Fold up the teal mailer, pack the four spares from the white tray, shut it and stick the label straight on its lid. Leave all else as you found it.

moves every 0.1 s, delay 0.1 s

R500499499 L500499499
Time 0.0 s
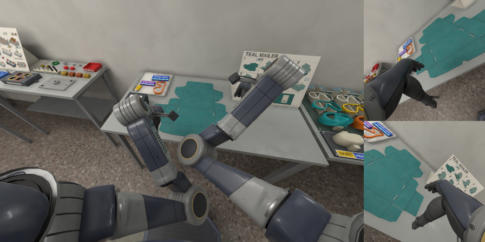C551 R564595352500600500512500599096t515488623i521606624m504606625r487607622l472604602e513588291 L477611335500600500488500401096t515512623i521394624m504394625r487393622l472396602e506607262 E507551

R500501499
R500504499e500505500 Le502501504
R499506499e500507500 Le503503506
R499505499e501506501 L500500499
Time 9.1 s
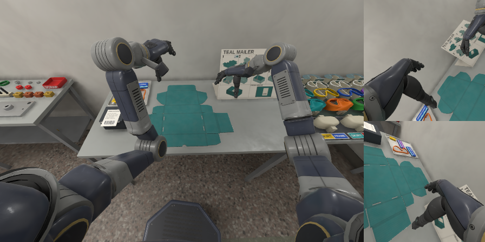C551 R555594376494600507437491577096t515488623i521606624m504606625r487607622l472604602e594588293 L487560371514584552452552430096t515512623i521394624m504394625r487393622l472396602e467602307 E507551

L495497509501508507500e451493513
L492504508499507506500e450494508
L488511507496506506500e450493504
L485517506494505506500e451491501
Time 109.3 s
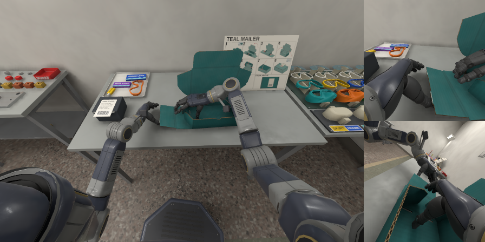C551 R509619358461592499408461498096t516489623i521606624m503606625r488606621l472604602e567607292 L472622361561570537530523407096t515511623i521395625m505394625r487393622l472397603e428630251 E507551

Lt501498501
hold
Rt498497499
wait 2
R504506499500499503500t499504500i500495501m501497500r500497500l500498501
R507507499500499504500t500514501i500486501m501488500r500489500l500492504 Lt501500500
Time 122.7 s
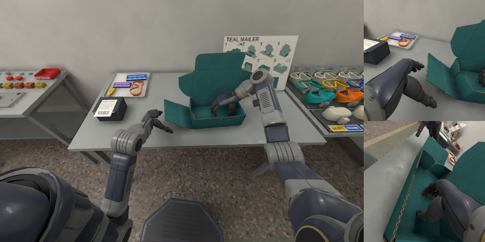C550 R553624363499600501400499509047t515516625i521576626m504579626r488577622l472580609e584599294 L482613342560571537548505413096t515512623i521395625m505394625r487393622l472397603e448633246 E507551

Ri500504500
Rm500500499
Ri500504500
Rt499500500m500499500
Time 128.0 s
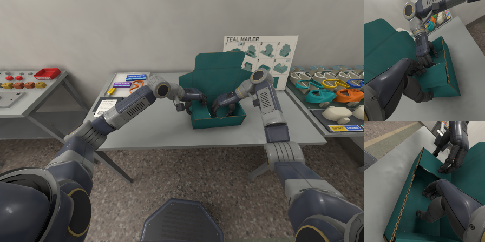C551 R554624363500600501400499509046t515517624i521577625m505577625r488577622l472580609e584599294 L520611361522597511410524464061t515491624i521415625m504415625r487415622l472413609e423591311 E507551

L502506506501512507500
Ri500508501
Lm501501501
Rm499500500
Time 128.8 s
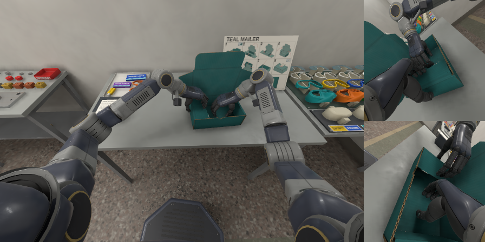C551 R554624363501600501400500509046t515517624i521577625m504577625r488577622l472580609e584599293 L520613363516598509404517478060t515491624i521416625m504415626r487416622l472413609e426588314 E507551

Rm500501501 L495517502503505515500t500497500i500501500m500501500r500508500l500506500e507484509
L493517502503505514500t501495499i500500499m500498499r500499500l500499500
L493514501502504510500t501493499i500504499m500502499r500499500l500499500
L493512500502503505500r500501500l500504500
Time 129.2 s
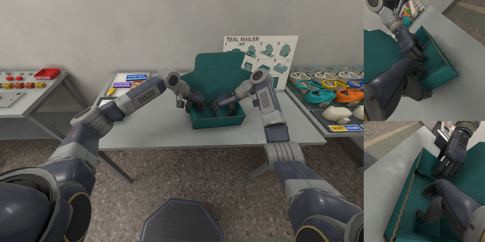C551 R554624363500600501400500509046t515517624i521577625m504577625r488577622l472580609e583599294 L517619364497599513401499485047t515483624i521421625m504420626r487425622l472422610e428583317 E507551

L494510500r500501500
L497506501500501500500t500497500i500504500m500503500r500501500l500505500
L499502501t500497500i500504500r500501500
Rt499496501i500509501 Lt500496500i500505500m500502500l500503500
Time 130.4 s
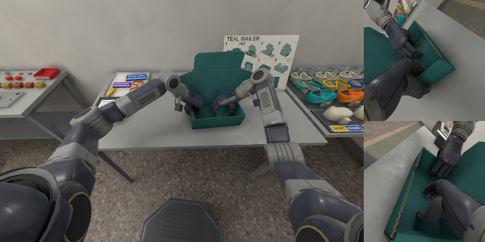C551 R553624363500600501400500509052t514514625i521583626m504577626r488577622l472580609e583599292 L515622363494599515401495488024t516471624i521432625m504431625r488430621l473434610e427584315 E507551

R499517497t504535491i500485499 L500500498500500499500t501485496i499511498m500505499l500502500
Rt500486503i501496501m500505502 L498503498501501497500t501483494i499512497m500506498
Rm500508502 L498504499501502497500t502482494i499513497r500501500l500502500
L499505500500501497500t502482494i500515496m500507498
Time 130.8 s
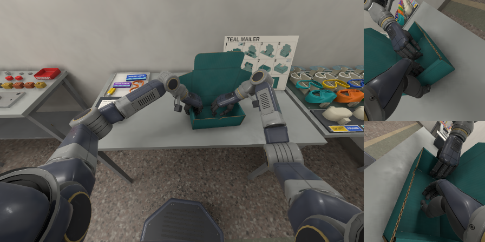C551 R553625363498600502400497509028t516533622i520579625m504573624r488577622l472580609e583599293 L515623363497599516401499489022t515469623i521431626m504432625r488431621l473436610e426586315 E507551

Rt499482503i501497501m500504501 L499505501499500498500
Rt499481502 L499505500499500498500t503481494i500516496m500508498r500501500
Rt498480502m500501500 L499505500500500498500t503480493
Rt498480501 L499505500500500498500t503479492i499517495m501508497r500502500
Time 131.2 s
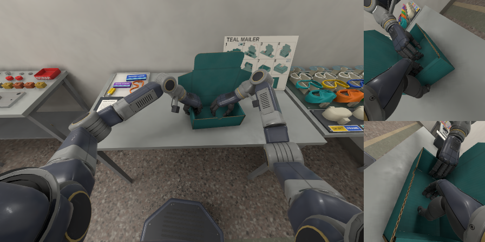C551 R553625363498600502400498509038t516525623i520578625m504577625r488577622l472580609e583599293 L515623364502599516401503489021t515468623i521432626m504432625r488432621l473437610e425588314 E507551

Rt498481501 L499505500500500498500
Rt499482501i502497500 L500505500500500498500t503477492i499518495m501509497r500502500l500501499
Rm500499500 L501504500499500498500
Rt499487500 L501504500499500498500t503477491i500516494r500502500l500502500
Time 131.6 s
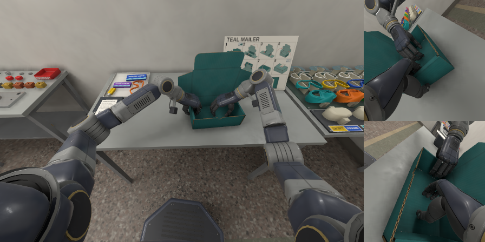C551 R553624364499600502400499509049t515515624i521578625m504578625r488577622l472580609e584599293 L515623364505598517401507489016t515466623i520435625m504435625r488434621l473437609e424590312 E507551

Rt499489500 L502504500500500498500
Rt500493500 L502503500500500498500t504477490i500514495r500502500l500502500
Rt500496501 L503503500500500498500r500502500l500501500
Rt500499501 Lt504476490i499515495m500506498r500503500l500504499
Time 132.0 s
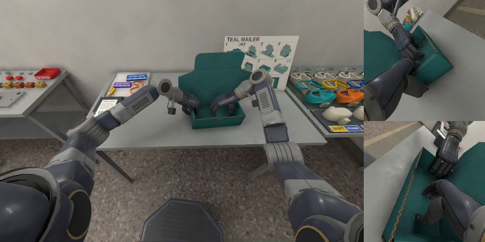C551 R553624364500600502400499509056t514507624i521577625m504577625r488577622l472580609e584599293 L514623364508598517401510489008t516462621i521440624m505438624r488436621l473438609e424591311 E507551

Rt501502501 Lt504477490i499514495m500506498
Rt501505500i500499501 Lt504476489i499514495m500506498r500503499l500505499
Rt501507500 Lt504475488i499514494r500503499l501504499
Rt502509500i500499501m500501500 L504502500500500499500t504474487i499515494l501504499
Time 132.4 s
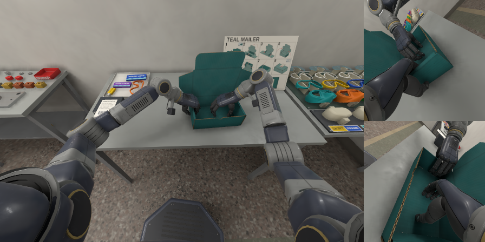C551 R553624364500600502400500509056t514506625i522576625m504577625r488577622l472580609e584599293 L514623364509598517401511489004t516460621i521442624m505441623r488439621l472439609e423591311 E507551

Rt502510500 L504502500500500498500t505472486l501504499
Rt502512500
Rt502513500
Rt503515499m500499500 Lr500502500
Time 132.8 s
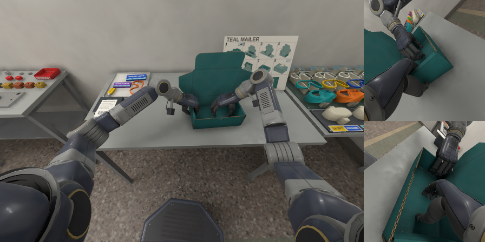C551 R554624364499600502400499509056t514508625i522578626m504578625r488577622l472580609e584599293 L514623364510598517401512490004t515460621i520443624m504441623r487440620l472440609e423592311 E507551

Rt503516499
R501517498t503516499i499497500 Lr501503499
Rt503514499 L504502499505499501500
L504501498510499502500
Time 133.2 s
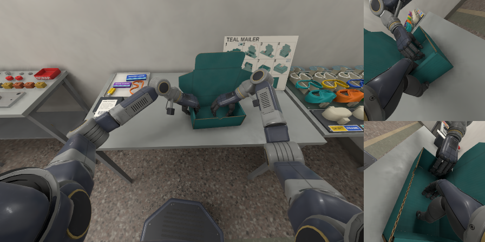C551 R554624364500600501400499509047t515516624i521578626m504577625r488577622l472580609e584599294 L514623364510598518401512490004t515460621i520443624m504441623r488440621l472440609e423592311 E507551

Rt502510499 L504501498512499503500r500503499
Ri500497500 L504501498512499503500l502505499
Rt501506500 L504500498514499503500m500505498e494500497
Rt501504500 L504500498515498503500e494500497
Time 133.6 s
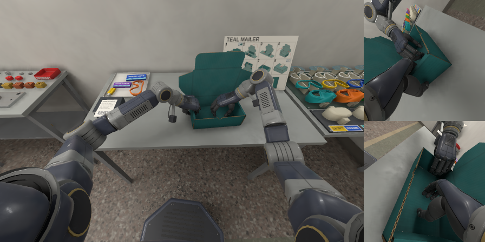C551 R553624363499600501400499508040t516522624i521578625m504577625r488577622l472580609e584599294 L514623364504593537401508491004t516461622i520443624m504441624r488440621l472440609e420592309 E507551

Rt501502501i499497501 L504500498515498503500
Rt500500501 L503499498515499503500
Rt500499501i499496501 L503499499514499503500t505472486
Rt500498500 L503500499513499503500r500503499
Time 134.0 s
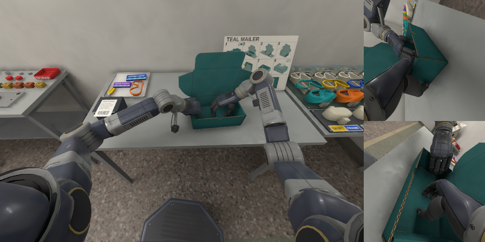C551 R553624363499600501400499508040t516522624i521577626m504577625r488577622l472580609e584599294 L514623364498583556401504490004t516461622i520443624m504441624r488440621l473441609e419594307 E507551

R502517498t500497500 L503500499513499503500t504473486i500514494m500504498
Rt500496500i500498500 L503501499513499503500t504473487l501503499
Rt500496501 L503503499512500503500t503474487m500504499r500503499
Rt500495501 L503505498512500503500i499513495
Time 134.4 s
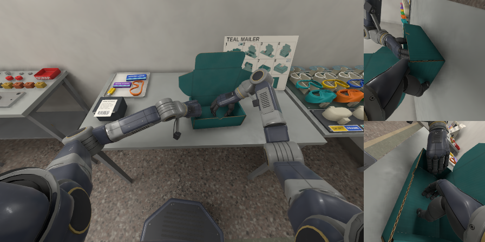C551 R553624363499600501400499508041t516521624i521576626m504577625r488577622l472580609e584599293 L514622364495574567401502489004t518461622i521443624m504441624r488441621l473441609e419597306 E507551

Rt499494501i500499500 L503506498511500503500t501474487m500503499
L502507498508501502500i499513494m500505497l499500500
Rt499493501i500499500 Lt500474487m500504497
Rt499492501i500501500 Lt500475488i499512495m500504498
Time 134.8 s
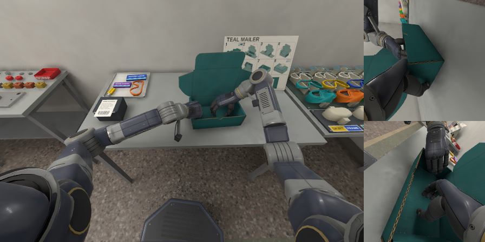C551 R553624363500600501400499508041t516520624i521576625m504577625r488577622l472580609e584599293 L514622364493571570401501489004t519462622i522443624m504442624r487441620l473441609e420598305 E507551

Rt499491501 Lt500476488
R504510498t498490501 L502505499505502501500t500475488i498512495
R504501498 L502503499504502501500
R504482497t498489501 L502501499504501500500t500476488
R502461495 L501499499503501500500
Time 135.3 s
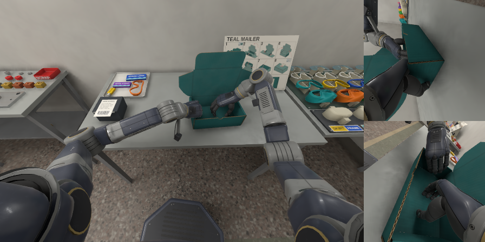C551 R553623362501600500400501509049t514513625i521577625m504577625r488577622l472580609e584598293 L514622363493572569401500490004t518461622i521443624m504442624r487441620l473441609e419597305 E507551

R503449491500502501500t500503500 L500499499t501473488i500515495m500507498l500501500
R506449488498505502500t501506499e512481504
R511459485497510503500e521485497 Li499515494
R515470482496514504500e527492488 L498501500t501476489i498513495m501505498r501501500
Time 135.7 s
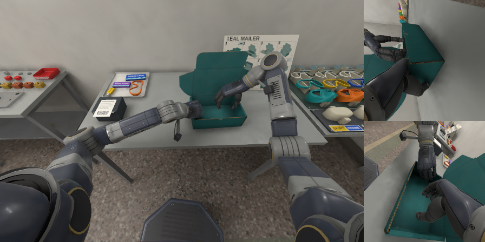C551 R555603358499600499401499514048t515514625i521577625m504577625r488577622l472580609e589591294 L514622363493571570400500491004t518461623i522443625m503442624r487441620l473441609e419597305 E507551

R517480481495516505500t500501500e526499483 L485501505t500479491i498511495m501504498
R518487481494517505500e523502482 L469501510t500482492i499510496r500501500
R517491481494517505500e521505479 L461501513t500484493i499510496m500503498
R517493481495516505500e521505478 L459501513t500485494m500503499
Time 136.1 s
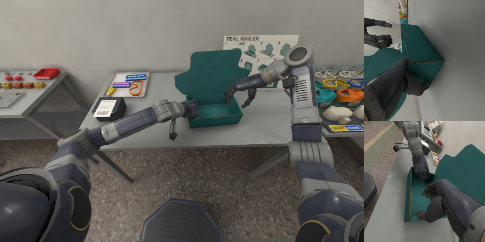C551 R562595351491599493407494536046t515516624i521577625m504577625r488577622l472580609e597591288 L508622365493571570400500490004t518461623i521442625m504442624r488441621l473442609e413596302 E507551

R517494482495516505500e520504477 L459501514t500484493
R518494482495516505500e519503476 L460501514t500482493i500511496m500504499
R518494481495516505500e518502475 L460501514t500481492i500512495m500505498
R516495482495516504500e517502475 L462501513t500480492
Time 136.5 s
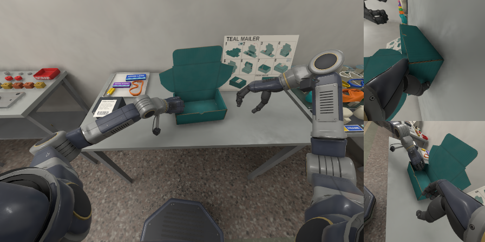C551 R570592342480597489421491561046t515516624i521577625m504577625r488577622l472580609e609594274 L489622371493571570400500490004t518462623i521442625m504442624r487442621l473442609e400590294 E507551

R510497488497510503500e511500484 L474501508i499512496
Re503500495 L489501503
hold
Lt500482493i498511496m501504499
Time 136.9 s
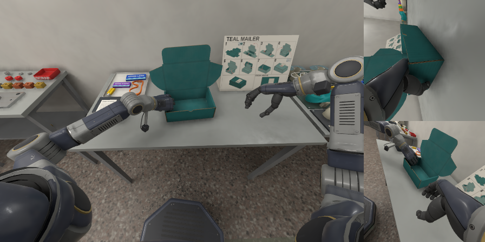C551 R574590338475596488430491570046t515516624i521577625m504577625r488577622l472580609e611594270 L481622374493571570400500490004t519462623i522443625m504442624r487442621l473442609e396588292 E507551

Lt500483493
Lt500484494i499510496
Lt500485494
R499500500 Li500509497m500503499r500500501
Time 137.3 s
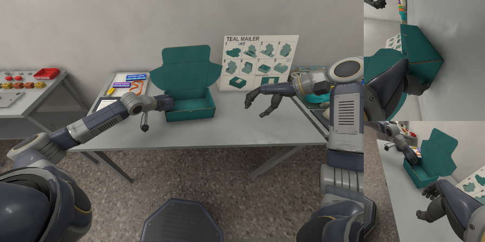C551 R574591338475596488429491570046t515516624i521577625m504577625r488577622l472580609e611594270 L481622374493571570400500490004t519462623i521443625m504442625r487442621l473442609e396588292 E507551

Lt499486495
R499500499 Lr500501500
Lr500502499
Li499508497
L500500499500500500500t499487495
hold
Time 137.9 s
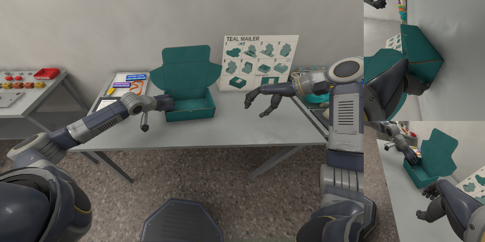C551 R574591338475596488429491570046t515516624i521577625m504577625r488577622l472580609e611594270 L481622374493572569400500490005t518462624i521443625m504442625r487442621l473442609e396588292 E507551

L499500500r500501500
hold
L500499499500500500500
hold
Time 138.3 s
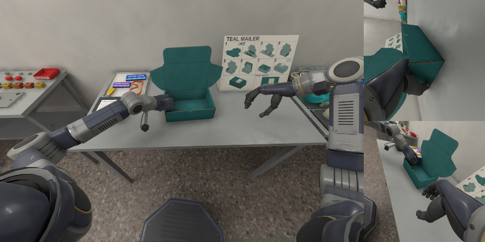C551 R574591338475596488429491570046t515516624i521577625m504577625r488577622l472580609e611594270 L481622374493573568401499490005t518462624i521443625m504442625r487442621l473442609e396587292 E507551

hold
hold
hold
Lt500492497i500504498m500501499r500501500
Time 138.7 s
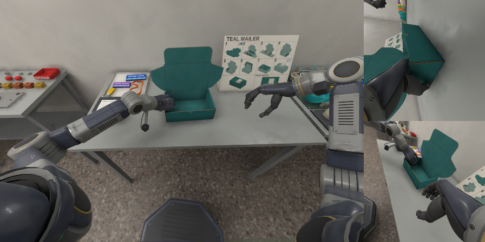C551 R574591338475596488429491570046t515516624i521577625m504577625r488577622l472580609e611594270 L481622374493572569400499490005t518463624i521443625m504442625r487442622l473442609e397587292 E507551

Lt500499500i500501500m500501500r500501500
Lt500501500i500499500m500499500r500499500l500498500
Lt500502500i500497500m500497500r500497500l500497500
Lt500503500i500496500m500496500r500495500l500496500
Lt499507500i500492500m500493500r500492500l500492500
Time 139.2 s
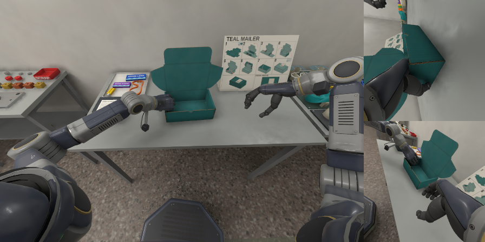C551 R574591338475596488429491570046t515516624i521577625m504577625r488577622l472580609e611594270 L481622374493572569400500490010t518465624i521440625m504440625r487440622l473440609e397587292 E507551

Lt498515500i500485500m500485500r500487500l499486501
Lt498522500i500479500m500484500r500483500l500480501
Lt498526500i500475500m500481501r501479501l500475498
Lt499527500i500475500m500477501r500474500l499477495
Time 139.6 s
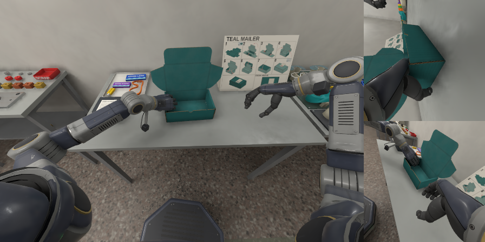C551 R574591338475596488429491570046t515516624i521577625m504577625r488577622l472580609e611594270 L481622374493572569400500490055t516488624i521416625m504421625r487419622l472416610e397587292 E507551

Lt499524499i500478499m500475501r500475500l500482494
Lm500481499r500483499l500488494
hold
hold
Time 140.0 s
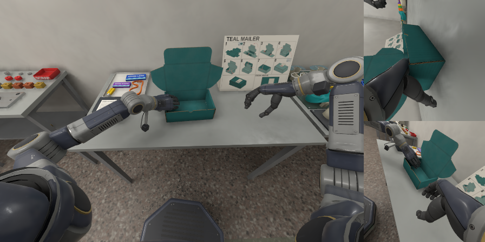C551 R574591338475596488429491570046t515516624i521577625m504577625r488577622l472580609e611594270 L481622374493572569400500490096t515512623i521394624m504395625r487394622l473399604e397587292 E507551

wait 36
L499499500
L498497500
L498491499499500499500
L500482494494500499500
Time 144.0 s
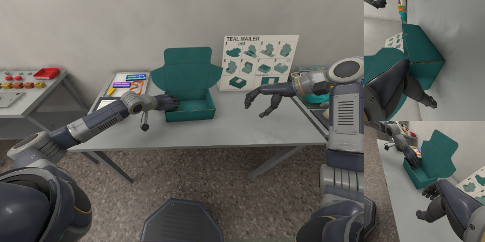C551 R574591338475596488429491570046t515516624i521577625m504577625r488577622l472580609e611594270 L480621374493573568400500490096t515512623i521395624m504394625r487394622l473399604e396586292 E507551

L501472489490500498500
L501464486488500496500
L498459485489501496500e495475505
L492456487494501497500e492475500
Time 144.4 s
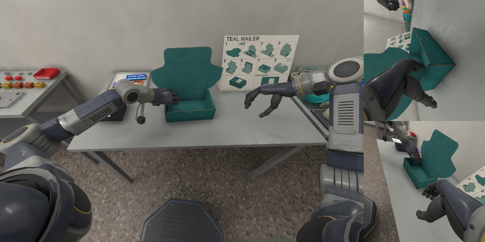C551 R574591338475596488429491570046t515516624i521577625m504577625r488577622l472580609e611594270 L481608369496582557401503490096t515512623i521395624m504394625r487394622l473399604e394576295 E507551

L480460490497500499500
L466472492495500500500
L457483494493501500500
L453493496491501500500e488497483
